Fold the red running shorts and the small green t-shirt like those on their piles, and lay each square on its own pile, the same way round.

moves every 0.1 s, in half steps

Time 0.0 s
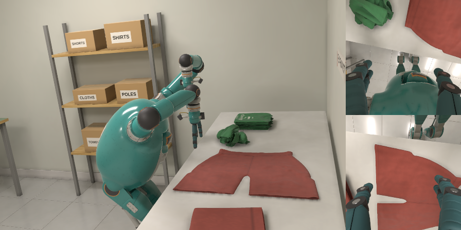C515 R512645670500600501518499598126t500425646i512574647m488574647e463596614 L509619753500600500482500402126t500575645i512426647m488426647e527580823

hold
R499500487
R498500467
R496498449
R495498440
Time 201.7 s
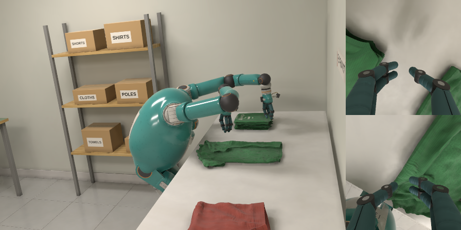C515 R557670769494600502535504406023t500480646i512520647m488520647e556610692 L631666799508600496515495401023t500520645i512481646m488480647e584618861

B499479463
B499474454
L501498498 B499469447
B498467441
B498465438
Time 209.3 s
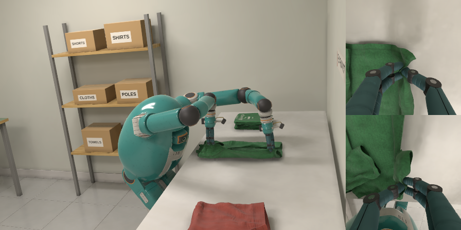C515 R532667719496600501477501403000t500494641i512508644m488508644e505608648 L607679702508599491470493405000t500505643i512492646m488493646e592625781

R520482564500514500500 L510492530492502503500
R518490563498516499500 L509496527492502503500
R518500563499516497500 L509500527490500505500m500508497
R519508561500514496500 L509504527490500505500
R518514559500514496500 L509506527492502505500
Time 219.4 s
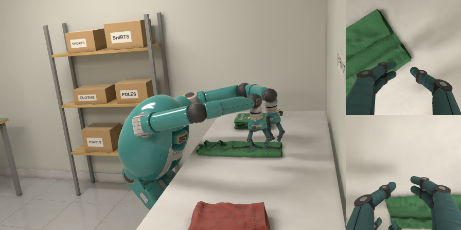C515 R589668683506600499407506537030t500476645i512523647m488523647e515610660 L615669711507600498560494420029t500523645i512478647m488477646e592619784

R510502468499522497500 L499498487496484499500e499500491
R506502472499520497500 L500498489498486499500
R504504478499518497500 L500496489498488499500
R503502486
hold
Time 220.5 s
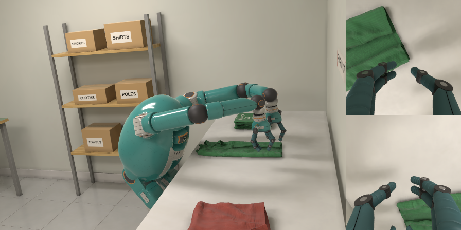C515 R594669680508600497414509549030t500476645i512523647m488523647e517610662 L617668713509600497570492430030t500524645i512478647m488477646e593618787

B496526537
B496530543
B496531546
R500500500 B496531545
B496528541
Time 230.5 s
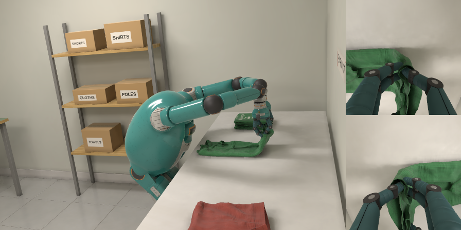C515 R600663717507600498406507534000t500493643i512507645m488507645e534605676 L611662750507600497594493466000t500505642i512492644m488492644e591616824

R463466513498500493500 L463464511498500493500
R461466513498500495500 L463468511498500495500
R463470511498500495500 L466470510498500495500
R466472510498500495500 L468472511500500496500
R469474509498500495500 L468476511500500496500
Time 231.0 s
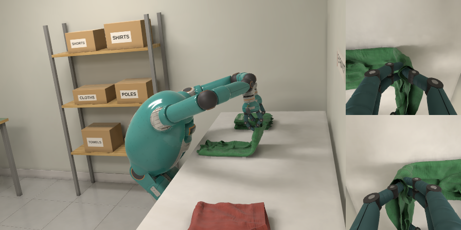C515 R590655720513599496407514534000t500493643i512507645m488507645e528598672 L601654753513599496593487466000t500505642i512492644m488492644e591610829

R469476509 L470478510
R473482509499500497500 L474480507499500497500
R476484508499500497500 L478484507499500497500
R483488506499500497500 L483488506499500497500
hold
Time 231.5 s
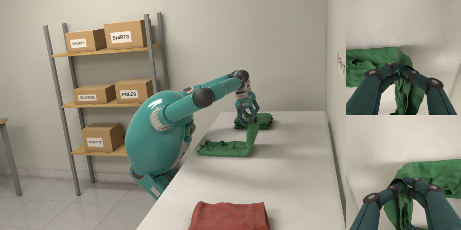C515 R583650722516599494407517534000t500493643i512507645m488507645e524594670 L595649755516599495593483467000t500505642i512492644m488492644e590607832

hold
hold
hold
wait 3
R501498498
hold
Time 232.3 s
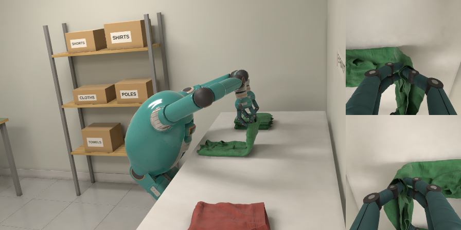C515 R583650722516599494407517534000t500493643i512507645m488507645e524594670 L594649756516599495593483467000t500505642i512492644m488492644e590607832

hold
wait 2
B496500500
B484499500
B469499500
R490496503 B455499500
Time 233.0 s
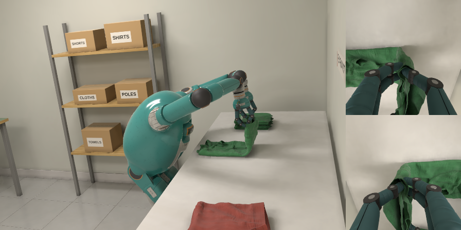C515 R578650724516599494407517534000t500493643i512507645m488507645e518594672 L589649757515599495593484467000t500505642i512492644m488492644e584607833

L492496503499500497500 B448499500
B448499500
B455500500
B467500500
B483500500
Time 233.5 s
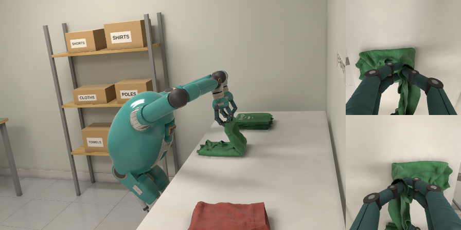C515 R553649733516598494408517534000t500493643i512507645m488507645e494594680 L564648766517598494593482467000t500505642i512492644m488492644e560607842

L505502498
hold
hold
hold
hold
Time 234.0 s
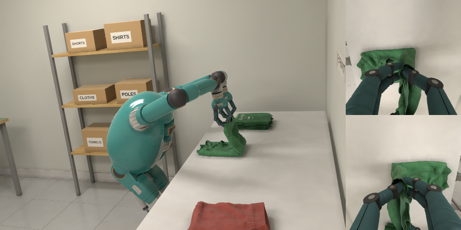C515 R553650733516599494407517534000t500493643i512507645m488507645e494594680 L564649766516598494593483467000t500505642i512492644m488492644e559607842

hold
hold
hold
hold
R490504503 L490504503
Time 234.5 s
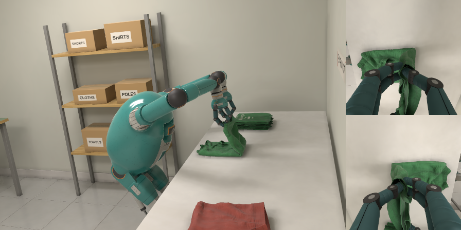C515 R553649733516599494407517534000t500493643i512507645m488507645e494594681 L564649766517598494593483467000t500505642i512492644m488492644e559607842

R479510505 L481510505
R472514506499500497500 L473516509499500497500
R469518507 L470518510
R467522508 L468522511
R464524510501500498500 L466524510500500500500
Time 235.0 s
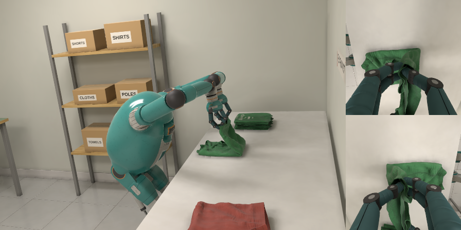C515 R546654735517598494408519534000t500493643i512507645m488507645e491595678 L557653768518598494592481467000t500506642i512492644m488492644e560608844

R461526511499498497500 L463526511499500497500
R460528510499498497500 L461528513
R458530509499500497500 L460532514499500497500
R460534510499500497500 L461534513499500497500
R460536510499500497500 L461536513499500497500
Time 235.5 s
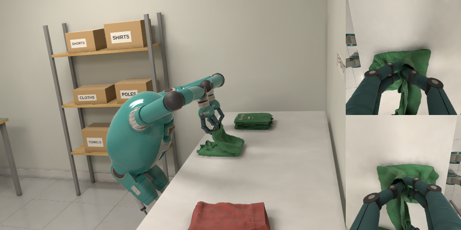C515 R535661737520598493408521533000t500493643i512507645m488507645e489596675 L547661772521598493592478467000t500506642i512492644m488492644e560611846

R461536511498500495500e499500497 L463536513499500497500
R464538510498500495500e502500501 L464536514499500497500
R466538510500500496500 L467536513500500496500
R469538509 L470536510499500497500
R472536506499500497500 L473536509499500497500
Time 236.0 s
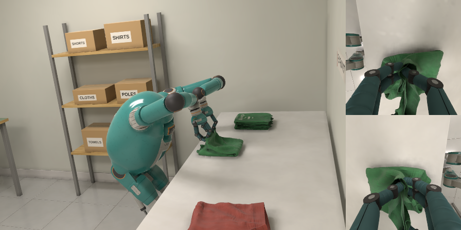C515 R525672740524597492409525533000t500493643i512507645m488507645e490598675 L538671775524597492591474467000t500506642i512492644m488492644e561615845

R476534506 L476534508
R480530507 L478530507e503508493
R483526506 L483526506498502499500
R486522503501500498500 L488520504
R493514502 L492512503500500500500
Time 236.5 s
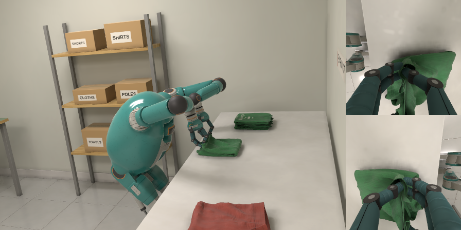C515 R520679742526596491409527533000t500493643i512507645m488507645e493602676 L533678776525596490590473467000t500506642i512492644m488492644e562618843

hold
R500500500
L500500500
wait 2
R501500498498500499500
hold
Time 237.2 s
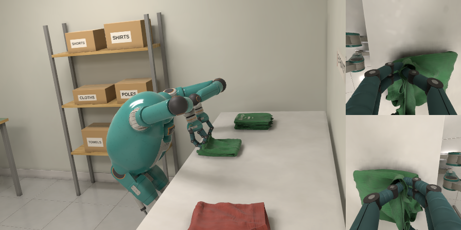C515 R520680742526596491410528532000t500493643i512507645m488507645e494602676 L532679777525596491591473467000t500506642i512492644m488492644e562619842

hold
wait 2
R500506500 L499506502
R497514501 L497514501
R495520502 L495520502
R495520502e507506503 L495520502
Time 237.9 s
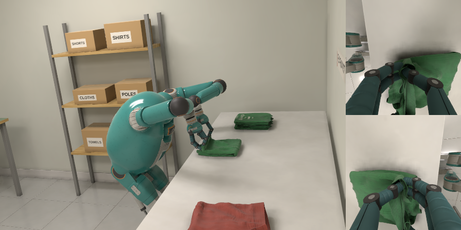C515 R519683742526596491409528532000t500493643i512507645m488507645e495604677 L532682777525596491591473467000t500506642i512492644m488492644e562620842

R496518500e506502507 L495518502
R496516500e506506502 L496516500
L497510501
hold
R500500500
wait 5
Lt500484491i500514493m500513494
Rt500513493i500489495m500489495 Lt500488494i500511495m500510496
Rt500500499i500501500m500501500 Lt500490496i500509497m500509497
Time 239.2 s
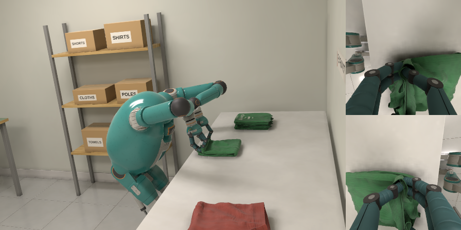C515 R519686742526596491409528532000t500493643i512507645m488507645e496605677 L531685777525596491591473467000t500506642i512492645m488492644e562622841

Rt500492503i500507502m500507502 Lt500495498i500505498m500505498
R498500499t500491503i500508502m500508502 Lt500504502i500498501m500498501
Rt500491503i500507502m500507502 Lt500509503i500494502m500494502
Ri500503501m500503501 Lt500510503i500494502m500493502
Rt500499500 Lt500508502i500495501
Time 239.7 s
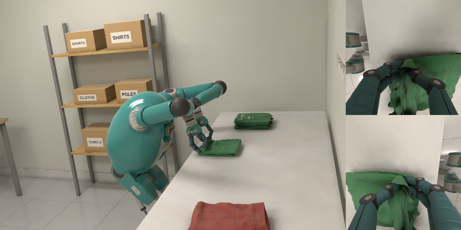C515 R518686742526596491409528532015t500483646i512515647m488515647e496605677 L531685777525596491591473467010t500514645i512487647m488487646e562622841

Rt500501500 Lt500503500m500498500
Li500499500
Rt500499500i500502500m500502500 L498500499t500502500i500498500m500498500
Li500498500
R497500501t500496500i500503500m500503500 L497500501t500503500i500496500m500496500
R495500502501500503500t500497500 L495500502
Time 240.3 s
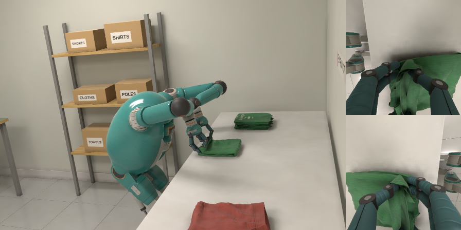C515 R518686742526596491409528532017t500482646i512517647m488517647e496605677 L531685777525596491591473467017t500518645i512484647m488484647e562622841

R495500502t500496500i500504500m500503500 L495500502t500504500i500496500m500496500
R495500502 L493500502502500501500t500503500
R492500503t500497500i500503500m500503500 L492500503501500503500t500503500i500497500m500497500
R490500505501500503500 L490500503501500503500
R490500505500500504500 L490500505500500504500
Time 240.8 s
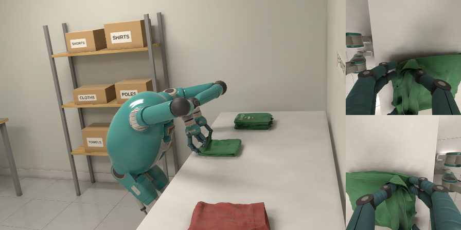C515 R516686743524597491409526533026t500478646i512521647m488520647e496605678 L529685778524597491591474467025t500522645i512479647m488479647e562623840

R490500503502500505500 L490498505502500505500
R490498503502500505500i500501500m500501500 L490498505502500505500t500501500m500499500
R488498504502500505500 L489498502502500505500
R487498506502500505500 L488498504502500507500
R487498506502500507500 L487498506502500507500
